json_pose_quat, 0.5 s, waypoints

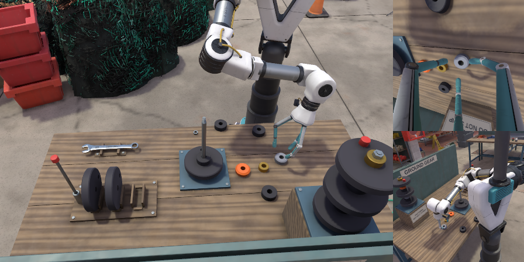R 430 117 64, 24 -20 -95, 19 97 -16, 63, tips 0 -38 200, 32 19 199, -33 18 199. Base. Camera 1242 9 971, -65 -20 -73, -28 96 -1
{"arm": {"position": [0.430, 0.117, 0.064], "rotation": [0.131, 0.084, 0.983, -0.092], "gripper": 0.063, "thumb": [0.000, -0.038, 0.200], "index": [0.032, 0.019, 0.199], "middle": [-0.033, 0.018, 0.199]}, "base": [0.000, 0.000, 0.000]}

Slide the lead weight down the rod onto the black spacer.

{"arm": {"position": [0.431, 0.118, 0.021], "rotation": [0.131, 0.083, 0.984, -0.092], "gripper": 0.062, "thumb": [0.000, -0.038, 0.199], "index": [0.033, 0.019, 0.199], "middle": [-0.033, 0.019, 0.199]}}
